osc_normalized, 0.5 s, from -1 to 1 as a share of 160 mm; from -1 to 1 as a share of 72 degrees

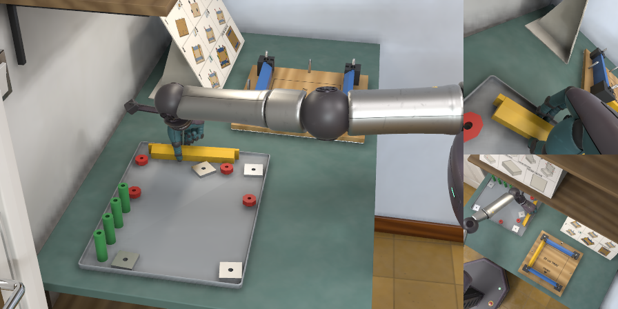R 755 -164 821, -1 0 -100, 2 -100 0, 22, tips 15 29 124, 23 65 126, 6 66 125, -10 40 64, -21 39 58. Base. Camera 391 1155 1755, 15 -81 -57, -98 -18 0

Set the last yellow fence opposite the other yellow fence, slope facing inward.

[-0.033, -0.057, 0.516, 0.000, 0.000, 0.000, 0.86, 0.003, 0.015, -0.005, -0.001, -0.019, -0.005, 0.000, -0.017, -0.005, 0.001, -0.001, -0.024, 0.001, 0.001, -0.023, 0.000, 0.000, 0.000]
